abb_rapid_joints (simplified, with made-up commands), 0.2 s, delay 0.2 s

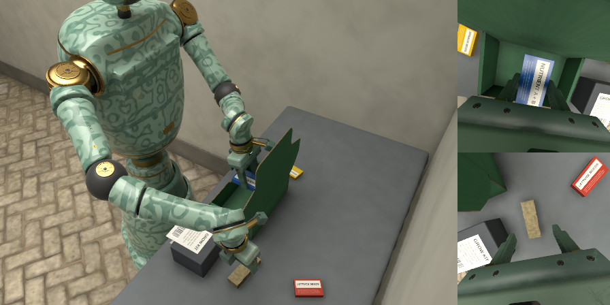R joints 78 35 -85 55 117 -85 -38, 598 -283 879, 3 21 -98, 99 -17 -1, 74. L joints 49 -7 -49 81 70 -135 100, 493 -41 912, 21 -1 -98, -4 -100 1, 54. Torso joints 354. Base. Camera 855 -723 1744, -39 62 -68, 86 51 -3
T_ROB_R: MoveAbsJ [78.4,34.8,-85.4,54.7,116.9,-84.8,-38.3], v10, fine, tool0;
T_ROB_R: g_MoveTo 73.8;
T_ROB_L: MoveAbsJ [49.3,-7.4,-48.7,81.1,69.6,-134.5,100.2], v10, fine, tool0;
T_ROB_L: g_MoveTo 53.9;
Set_torso [353.5];
Set_base [0.0,0.0,0.0];

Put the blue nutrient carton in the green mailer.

T_ROB_L: MoveAbsJ [47.7,-5.9,-51.7,77.2,63.0,-123.4,93.7], v200, fine, tool0;
T_ROB_L: g_MoveTo 51.4;
